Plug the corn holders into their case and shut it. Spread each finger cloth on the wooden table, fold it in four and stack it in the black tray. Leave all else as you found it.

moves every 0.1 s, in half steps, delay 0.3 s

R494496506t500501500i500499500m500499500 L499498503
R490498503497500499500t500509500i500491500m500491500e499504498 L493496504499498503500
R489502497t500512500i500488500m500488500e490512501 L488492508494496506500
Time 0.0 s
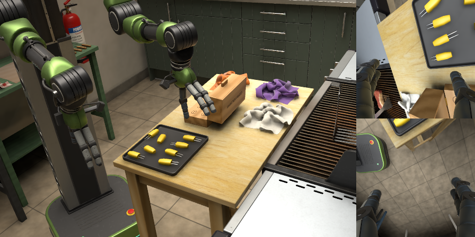C531 R415647464500600500556500417126t500425646i512574647m488574647e371560510 L495646500527588460451548573126t500575645i512426647m488426647e441590582

R482510489492502496500t500511499i500489499m500489499e484532503 L478488516489492512500
R475516481490502495500t500510499i500490499m500490499e477540506 L470482523483490518500
R468518473487502494500t500511500i500489500m500489500 L463476527478486524500
R463522470485502492500t500512500i500488500m500488500 L457476531475484527500
R458522469483504493500t500512500i500488500m500488500 L456474531474482530500
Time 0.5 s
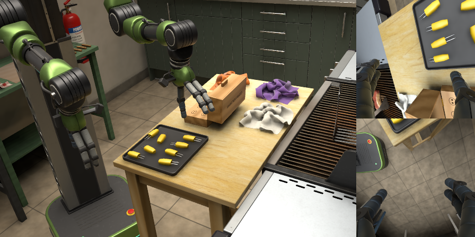C531 R414648462501600498555498417105t500438646i512560647m488560647e369563510 L493646501524587458447548570126t500575645i512426647m488426647e440592584

R455522471481504494500t500512500i500488500m500488500 L454474532474482530500
R453518473481504494500t500512500i500488500m500488500 L454476532473482532500
R456514476483502493500t500512500i500488500m500488500 L452476533473482532500
R458510480484502495500t500512500i500488500m500488500 L452478535475482533500
R461508483485502494500t500512500i500488500m500488500 L451480535475482533500
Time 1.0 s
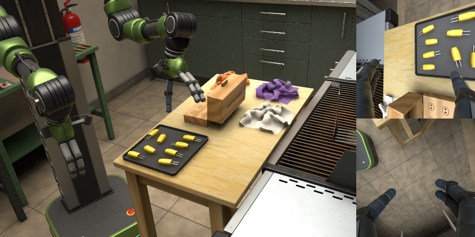C531 R407653455505599487553486416070t500456645i512543647m488543647e361575514 L485640507513582445430547554126t500575645i512426647m488426647e437600595

R460506486486504496500t500509498i500493499m500493499 L452484535475482533500
R458506487486504496500t500503500i500497500m500497500 L450488533478480535500
R456504487484504497500t500508498i500494499m500494499 L452492533478480537500
R455502490484504497500t500518494i500486496m500486496 L452496533480482536500
R451500493484504497500t500504499i500496499m500496499 L454498532480482536500
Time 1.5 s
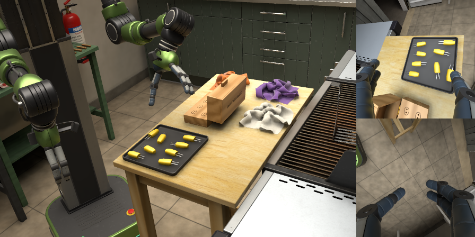C531 R398656450509597476551475417037t500473645i512527646m488527646e353586519 L474636514503573432414537535126t500575645i512426647m488426647e431607607

R446498495484504495500t500493502i500504501m500504501 L454500532483482537500
R442496496482504495500t500489504 L453502530483482537500
R441492498482504495500 L452502533483482537500
R441490500482504497500i500502501m500502501 L451502531483482537500
R442488504482504497500 L455502530484482535500
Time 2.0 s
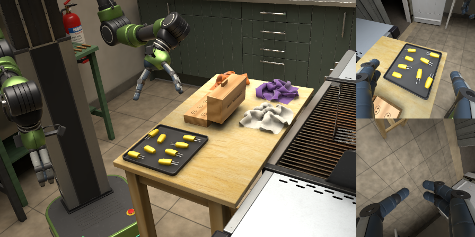C531 R389656447511593465547464419028t500477644i512523645m488523645e345595525 L465636520496563423403516519126t500575645i512426647m488426647e423611618

R451488505485504499500 L462502525487486530500
R462490506489504499500 L471502520489490523500
R474492504492502501500 L480502515492492515500
hold
hold
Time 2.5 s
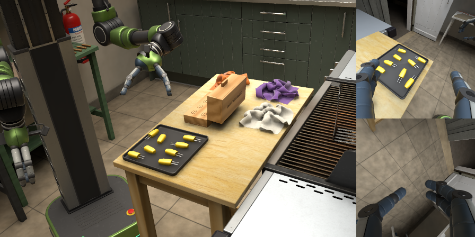C531 R377654447512588453544453423035t500474645i512526647m488526647e335604535 L455636526491552415400492505126t500575645i512426647m488426647e412614629

hold
hold
hold
hold
R497498505 L497498503
L497498503
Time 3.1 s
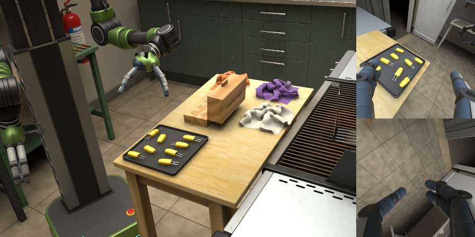C531 R375653447511587452544452424035t500474645i512526647m488526647e334605536 L454636526491550414401488503126t500575645i512426647m488426647e411614630

L497498503
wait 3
R498492501 L499494503
R499480503e501482497 L499482503e503484497
R499468503e501470497 L499470503e503470497
R499466503e501464497 L499466503e503464497
R499478503 L499476503
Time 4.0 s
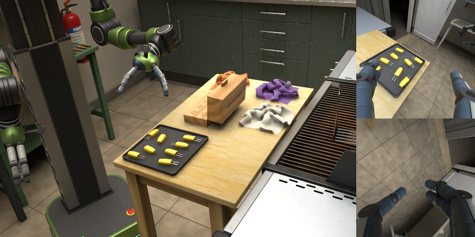C531 R375653448511587452544452424035t500474645i512526647m488526647e334604537 L454636527491550414401488503126t500575645i512426647m488426647e410614631

hold
hold
hold
B499503503
B497511514
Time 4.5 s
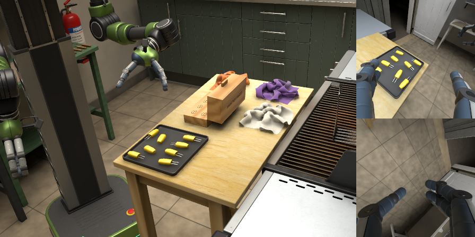C531 R375648448511587452544452424035t500474645i512526647m488526647e334600537 L454631527491550414401488503126t500575645i512426647m488426647e410610631

B494523530
B491535545
B487545557
B485551565
B484554568
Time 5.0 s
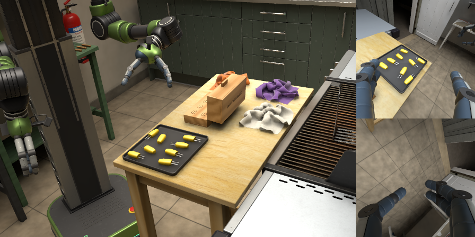C531 R384649451514587453547452426035t500474645i512526647m488526647e341600540 L459631534495551414401489499126t500575645i512426647m488426647e413610637

L494498502 B485552567
B486547561
B488539551
B492528538
B496516522
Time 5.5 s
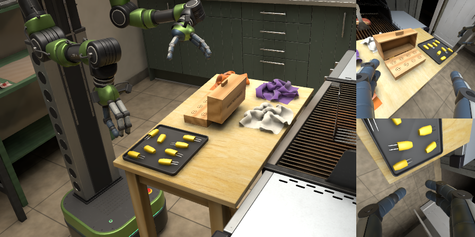C531 R442648490524587456564452440035t500474645i512526647m488526647e377600563 L496631588515550415404488476126t500575645i512426647m488426647e424610675

hold
hold
hold
hold
hold
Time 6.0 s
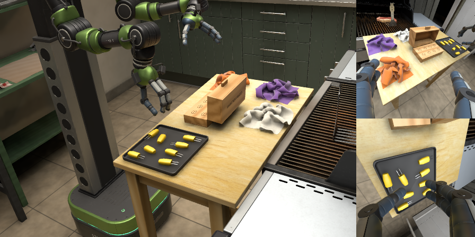C531 R465648513529587459570452448035t500474645i512526647m488526647e393600577 L507631616526550417407488464126t500575645i512426647m488426647e426610694

hold
hold
hold
hold
hold
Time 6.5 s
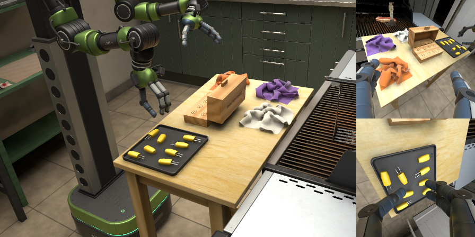C531 R465648512529587460570452447035t500474645i512526647m488526647e393600577 L506631615526550417407488464126t500575645i512426647m488426647e426610694

hold
hold
hold
R499498503499506498500t500501500i500499500m500499500
R500500500496514495500t500509497i500493498m500493498
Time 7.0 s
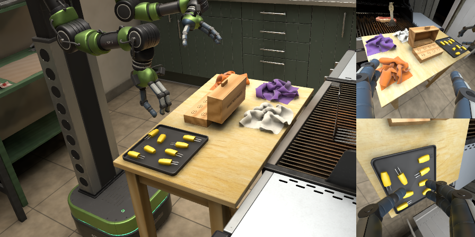C531 R465648511529587460570452447035t500474645i512526647m488526647e393600577 L506631615526550417407488464126t500575645i512426647m488426647e426610693

R499500498495524491500t500503500i500497500m500497500
R499502496494532487500t500509497i500493498m500493498
R499502496494538487500t500518493i500485495m500485495
R501502497493542485500t500502500i500498500m500498500
R501502497493544485500t500492503i500505502m500505502
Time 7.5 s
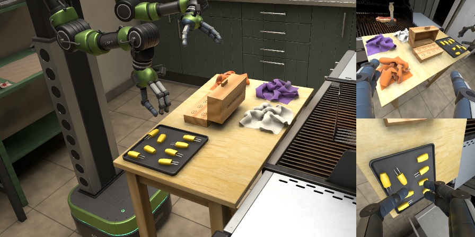C531 R465648511528585456564449442026t500479644i512522646m488522646e392600578 L506631615526550417407488464126t500575645i512426647m488426647e426610693

R501502497495544485500t500488505
R501502496497544484500
R499504496497544484500
R499504496498544486500
R499504498499544485500
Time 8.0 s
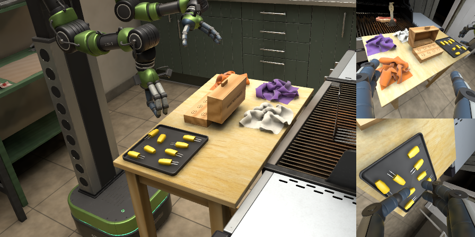C531 R465649510522581445541441430023t500480645i512520646m488520646e391601579 L506631615526550417407488464126t500575645i512426647m488426647e426610693

R501502497499544485500
R501504497501544485500
R501504497501544485500
R501504496501544485500
R499504496503542484500
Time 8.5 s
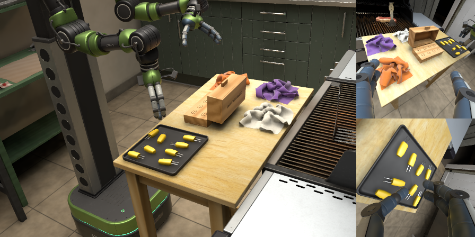C531 R466650509511578439511438423027t500478646i512521646m488521646e391601580 L506631615526550417407488464126t500575645i512426647m488426647e426610693

R499504496503542484500
R499504496506542485500
R499504498506544485500
R499504498508544485500
R499504498508544485500
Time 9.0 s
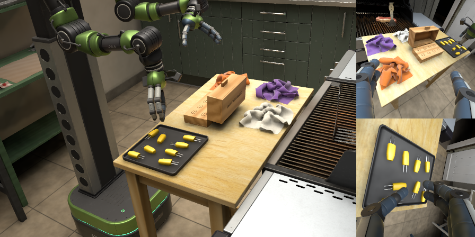C531 R466651508500579438480439423027t500478646i512521646m488521646e392601579 L506631615526550417407488464126t500575645i512426647m488426647e426610693

R499504496508542485500
R499504496510542484500
R499504496510542484500
R499506498510542484500
R497506499512542486500
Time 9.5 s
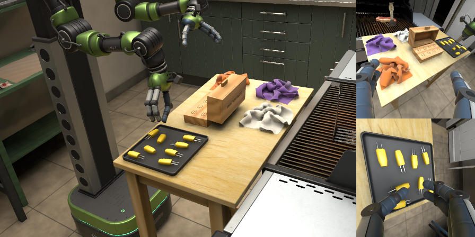C531 R466652507489582444450447431027t500478646i512521646m488521646e393600578 L506631615526550417407488464126t500575645i512426647m488426647e426610693

R497506499512542486500
R497506497514542485500
R497506497514542485500
R497506497514542485500
R497506497514542485500
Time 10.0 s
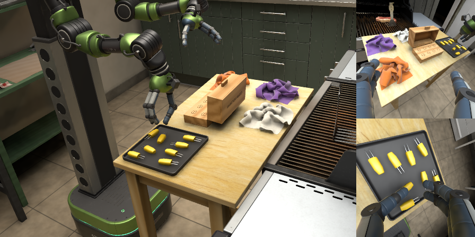C531 R466654507483588455426458447027t500478646i512521646m488521646e394599576 L506631615526550417407488464126t500575645i512426647m488426647e426610693

R497506499516540484500
R496506499516540484500
R496506499516540484500
R496508499516540484500
R495508497518540484500
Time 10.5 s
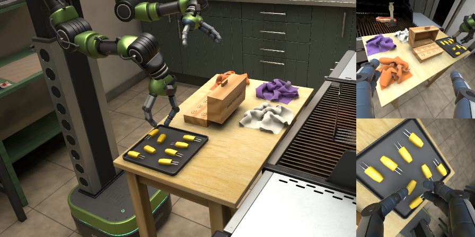C531 R465656506481594470409472468027t500478646i512521646m488521646e394598573 L506631615526550417407488464126t500575645i512426647m488426647e426610693

R495508497518540484500
R493508498520540483500
R494508500520538483500
R494508500520538483500
R494508500520538485500
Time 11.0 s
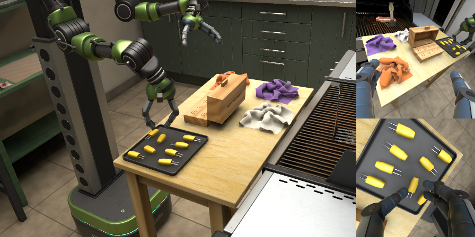C531 R465658506486598487401485494027t500478646i512521646m488522646e393598572 L506631615526550417407488464126t500575645i512426647m488426647e426610693

R494508500520536485500
R494508500520534485500
R496508499517530486500
R496506499513524489500
R496502501508514493500
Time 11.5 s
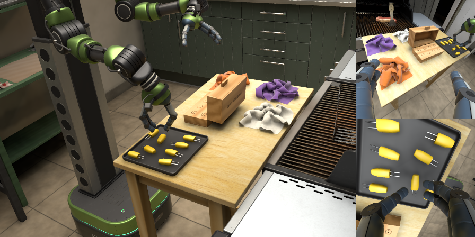C531 R464660506496600504402495520027t500478646i512521646m488522646e390598570 L506631615526550417407488464126t500575645i512426647m488426647e426610693

hold
hold
hold
R498510501
R498522501
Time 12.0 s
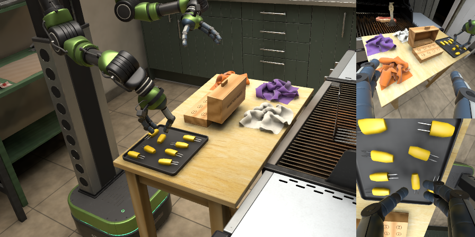C531 R464661506504599514406499534027t500478646i512521646m488522646e388599570 L506631615526550417407488464126t500575645i512426647m488426647e426610693

R498534501500502500500
R498536501
R500530500
R500522500
R499516503
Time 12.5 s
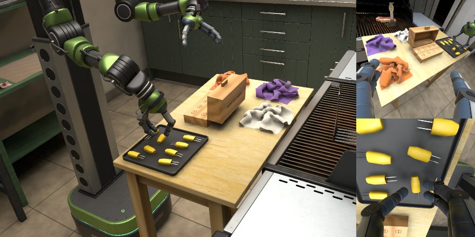C531 R464665506504599514406499535027t500478646i512521646m488522646e388599569 L506631615526550417407488464126t500575645i512426647m488426647e426610693

R499512503
hold
hold
hold
Rt500504500i500497500m500497500
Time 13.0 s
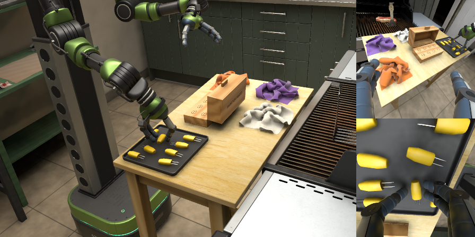C531 R464670506504599514406499535027t500478646i512521646m488522646e389598569 L506631615526550417407488464126t500575645i512426647m488426647e426610693

Rt500505500i500496500m500496500
Rt500505500
Rt500505500i500496500m500496500
Rt500505500i500496500m500496500
Rt500503500i500496500m500496500
Rt500503499i500499500m500498500
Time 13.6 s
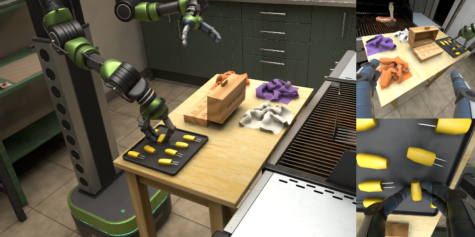C531 R464670506504599514406499535017t500483646i512518646m488518646e389598569 L506631615526550417407488464126t500575645i512426647m488426647e426610693

Rt500509496i500494498m500494498
Rt500515493i500490496m500490496
Rt500516493i500488495m500488495
Ri500487495m500487495
hold
hold
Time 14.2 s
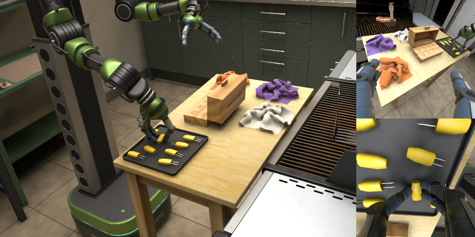C531 R464670506504599514406499535014t500486645i512516647m488517647e389598569 L506631615526550417407488464126t500575645i512426647m488426647e426610693

R499482503
R499466503
R499452503497496499500
R497446503495490497500
R499448504489480493500
R500450506486470490500
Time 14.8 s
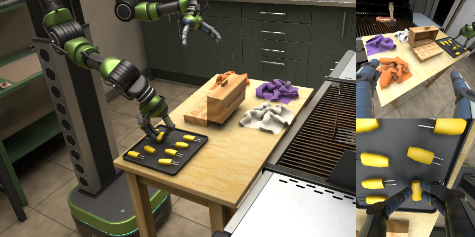C531 R464666506505599513406500535013t500486645i512516646m488516646e388599569 L506631615526550417407488464126t500575645i512426647m488426647e426610693

R501456510484464489500
R504456511481462487500
R506458517479460486500
R507460521479462486500
R510462524476462485500
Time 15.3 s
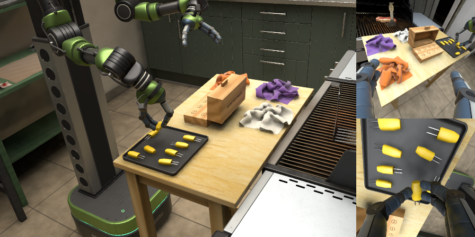C531 R464657507508599506402507518013t500486645i512516646m488516646e386600572 L506631615526550417407488464126t500575645i512426647m488426647e426610693

R511466526475464483500
R513468527475464483500
R514470529475466481500
R517472532473468482500
R518476534472468480500
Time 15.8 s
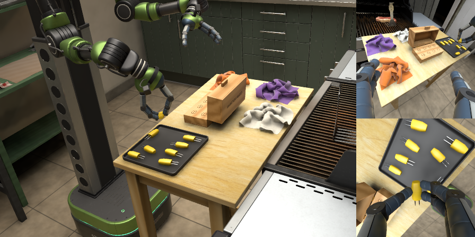C531 R467649511519598493402518489013t500486645i512516646m488516646e382603577 L506631615526550417407488464126t500575645i512426647m488426647e426610693

R520478536472470480500
R521480537472470478500
R523484539470472478500
R525486538469474476500
R528490539467476477500
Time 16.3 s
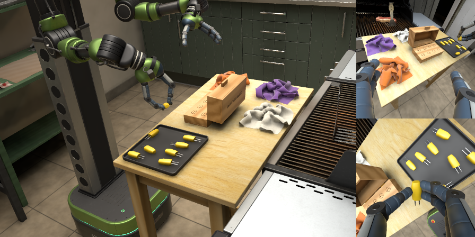C531 R471644517536591480411526462013t500486645i512516646m488516646e377606583 L506631615526550417407488464126t500575645i512426647m488426647e426610693

R528492539467478477500
R530496539465480476500
R531500538465480476500
R533504536465482476500
R534508533465482476500
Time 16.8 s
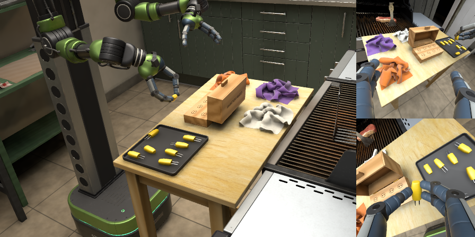C531 R477641524554578469425528441013t500486645i512516646m488516646e372608590 L506631615526550417407488464126t500575645i512426647m488426647e426610693

R535510531463486476500
R535514529460488475500t500514495i500487495m500487495
R535518524460490475500
R537522522461490477500
R539526515459492478500
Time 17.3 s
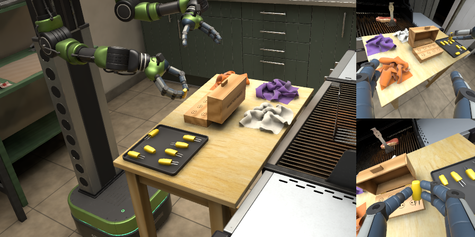C531 R485642531570558458437522425013t500486645i512516646m488516646e369609595 L506631615526550417407488464126t500575645i512426647m488426647e426610693

R539530510458494480500
R537534503458496480500
R533536498461498483500
R527532493468500485500
R520524491473500490500
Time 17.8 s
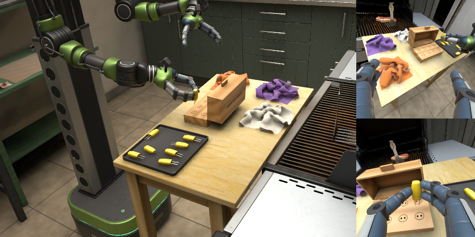C531 R495648534581530449445507417013t500486645i512516646m488516646e371609595 L506631615526550417407488464126t500575645i512426647m488426647e426610693

R511514494
hold
hold
hold
hold
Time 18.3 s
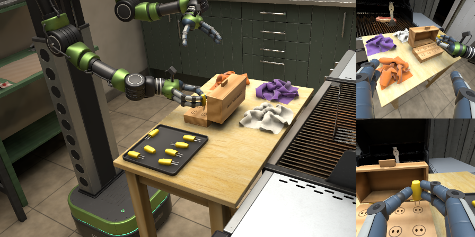C531 R499652533582515445445497416013t500486645i512516646m488516646e377607591 L506631615526550417407488464126t500575645i512426647m488426647e426610693

hold
R498502501497502499500
R497506503497504499500
R497508503497504499500
R496508506497504499500
R497508503497504499500
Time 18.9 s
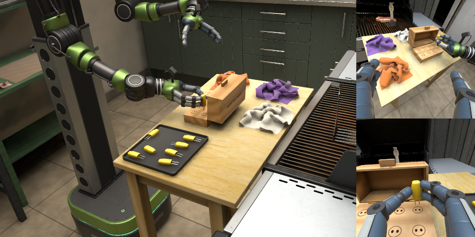C531 R499653533582515445445496417013t500486645i512516646m488516646e378607591 L506631615526550417407488464126t500575645i512426647m488426647e426610693

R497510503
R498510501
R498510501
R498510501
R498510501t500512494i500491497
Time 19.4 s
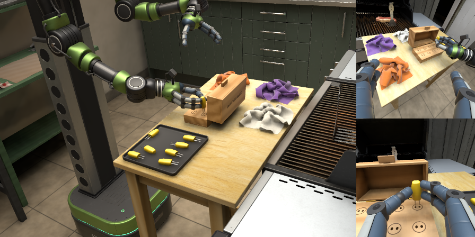C531 R499655533581513442443495418013t500486645i512516646m488516646e378607591 L506631615526550417407488464126t500575645i512426647m488426647e426610693

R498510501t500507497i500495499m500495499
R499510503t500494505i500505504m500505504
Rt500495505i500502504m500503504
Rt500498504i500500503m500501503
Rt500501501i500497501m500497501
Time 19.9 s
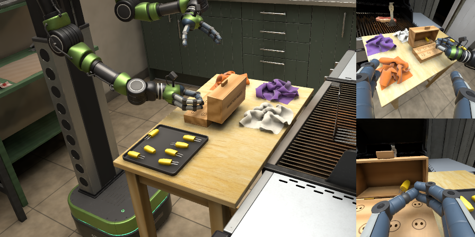C531 R499657533581513442442495418000t500498641i512506643m488506643e379607591 L506631615526550417407488464126t500575645i512426647m488426647e426610693

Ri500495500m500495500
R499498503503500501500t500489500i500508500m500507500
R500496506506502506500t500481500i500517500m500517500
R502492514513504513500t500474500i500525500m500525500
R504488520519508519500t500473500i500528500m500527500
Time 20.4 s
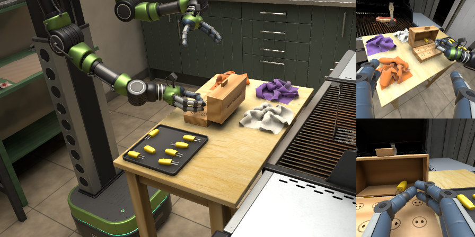C531 R499658533581513442442495418000t500495646i512506647m488507647e380607590 L506631615526550417407488464126t500575645i512426647m488426647e426610693

R506486523522510522500m500520500
R506484523525510525500
R506484525526510527500
R506482525528512527500
R506484525528512527500
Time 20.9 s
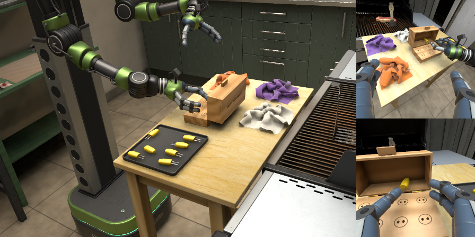C531 R500657536577526442440497420057t500462646i512536647m488536647e377608593 L506631615526550417407488464126t500575645i512426647m488426647e426610693

R506484523528512529500
R506484523526512529500
R506486523526512529500
R505488522525510525500
R503490516521508520500
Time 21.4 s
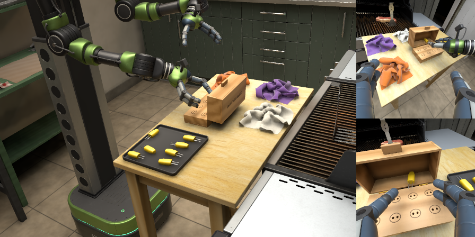C531 R502655541565551444435500424065t500459646i512540647m488541647e377608595 L506631615526550417407488464126t500575645i512426647m488426647e426610693

R502492512515506514500
hold
hold
hold
hold
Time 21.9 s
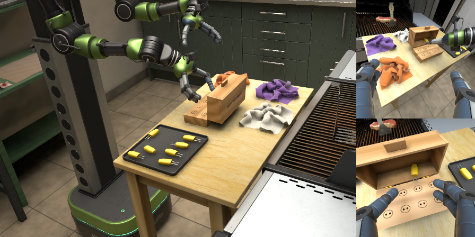C531 R503653545552569450430500429065t500459646i512541647m488541647e382607594 L506631615526550417407488464126t500575645i512426647m488426647e426610693

Rt500499500
Rt500494501i500505501m500505501
Rt500484502i500516502m500516502
Rt500477502i500526501m500526501
Rt500473499i500526499m500526499
Ri500518497m500518497
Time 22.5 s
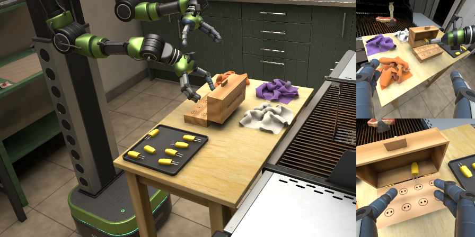C531 R503653546550571450429500429071t500455646i512543648m488543648e382607594 L506631615526550417407488464126t500575645i512426647m488426647e426610693

R498498501i500509498m500509498
Rt500497499
hold
Rt500504499i500496500m500496500
R499500498t500512500i500488500m500488500
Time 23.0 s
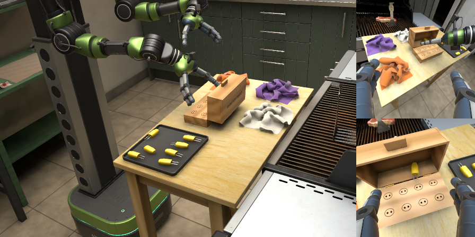C531 R503653546550571450429500429126t500425646i512574647m488574647e382607594 L506631615526550417407488464126t500575645i512426647m488426647e426610693

R503502495i500489500m500489500
R506504492t500511499i500490499m500490499
R510506491t500510499i500489499m500490499
R509506489t500511500i500489500m500489500
R509508489t500512500i500488500m500488500
R509506489t500512500i500487500m500488500
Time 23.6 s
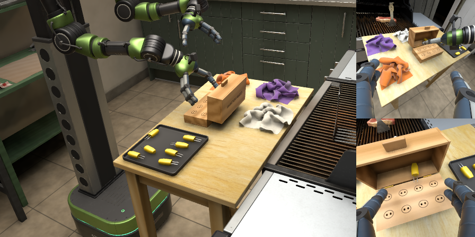C531 R504654545550571450429500429103t500439646i512560647m488560647e383606593 L506631615526550417407488464126t500575645i512426647m488426647e426610693

R510504491t500511500i500488500m500488500
R508504491t500512500i500488500m500488500
R506504492t500512500i500488500m500488500
Rt500512500i500488500m500488500
Rt500512500i500488500m500488500
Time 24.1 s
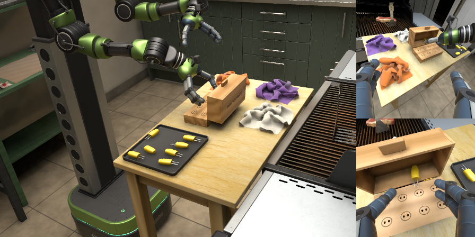C531 R506655542550571450429500429068t500457646i512541647m488542647e386605592 L506631615526550417407488464126t500575645i512426647m488426647e426610693

Rt500502500i500499500m500498500
Rt500508498i500494499m500494499
Rt500502500i500499500m500498500
Rt500507498i500494499m500495499
Rt500502500i500497500m500497500
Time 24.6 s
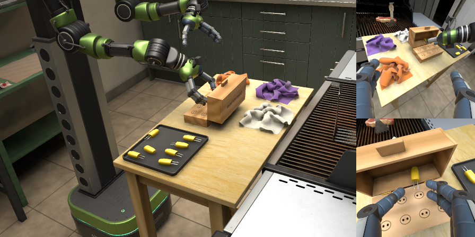C531 R507656542550571450429500429039t500472645i512528646m488528646e388605591 L506631615526550417407488464126t500575645i512426647m488426647e426610693

Rt500503500
R501500497496498501500t500499501m500500501
R505502496492494502500t500501500i500498500m500498500
R510504492489492506500t500508498i500493499m500493499
R511504490487490506500t500501500i500499500m500499500
